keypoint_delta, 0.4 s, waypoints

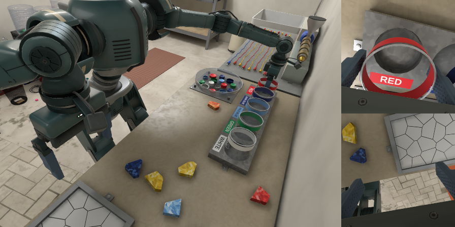R -148 329 266, 0 100 0, -52 0 -85, 110. L 514 513 866, 0 100 -1, -52 -1 -86, 94. Base. Camera 585, 5 64 77, 100 -7 0

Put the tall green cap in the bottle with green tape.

L499484500501499500501499500 B500500500
